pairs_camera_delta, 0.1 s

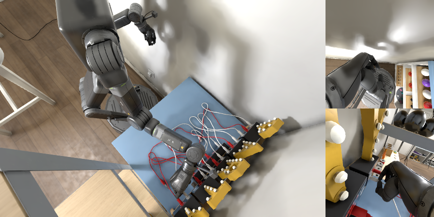R 89 388 750, 6 73 68, -69 52 -50, 0, tips 17 37 106, 19 54 108, 7 44 67, -10 42 60, -22 40 54. L -63 -406 1038, 19 84 51, -31 55 -78, 8, tips 18 -31 106, 18 -63 108, 7 -44 74, -10 -41 66, -21 -39 60. Base. Camera 940, 3 -35 -94

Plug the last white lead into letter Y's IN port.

R: position x=+9 y=+4 z=-1 rotation rx=-0.1 ry=+0.0 rz=-0.6 thumb thumb_x=+2 thumb_y=+14 thumb_z=-8 index index_x=+3 index_y=-16 index_z=-10 middle middle_x=+0 middle_y=+0 middle_z=+0 ring ring_x=+0 ring_y=+0 ring_z=-1 little little_x=+0 little_y=+0 little_z=+0 | L: position x=+1 y=+0 z=+0 rotation rx=+0.1 ry=-0.1 rz=+0.0 grip=+1 thumb thumb_x=+1 thumb_y=+0 thumb_z=+0 index index_x=+0 index_y=-1 index_z=+0 middle middle_x=+0 middle_y=+1 middle_z=+0 ring ring_x=+0 ring_y=+0 ring_z=-1 little little_x=+0 little_y=+0 little_z=+0 | base forward=+0 left=+0 turn_left=+0.0
